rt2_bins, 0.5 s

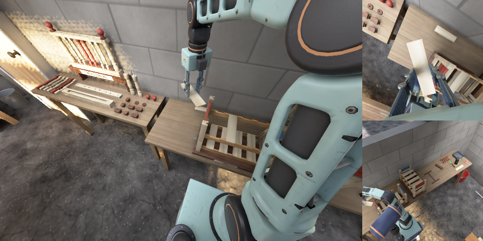R 434 271 348, 0 1 -100, 72 -70 -1, 42. Base. Camera -10 161 714, 57 21 -80, 35 -94 0

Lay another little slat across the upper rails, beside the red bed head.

0 116 70 133 126 129 56 194 128 128 128
